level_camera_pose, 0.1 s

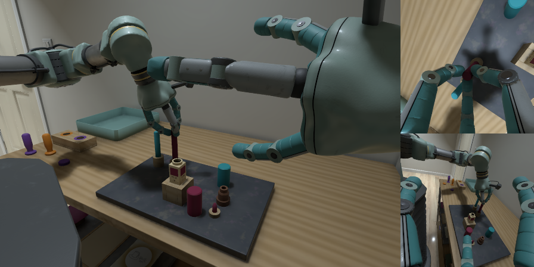R 32 37 232, -66 7 74, 73 25 63, 142, tips 0 -82 147, 71 41 147, -71 41 147. L -71 208 563, 31 91 26, 49 8 -87, 11, tips 0 15 146, 11 -7 146, -12 -6 146. Camera 350, 0 36 93, 100 -1 0
R508509308434507574573525563142t500500500i500500500m500500500 L482552391531591526549508413011t500500500i500500500m500500500

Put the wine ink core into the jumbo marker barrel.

L483542388531592525549507413000t500490495i487507492m513507492
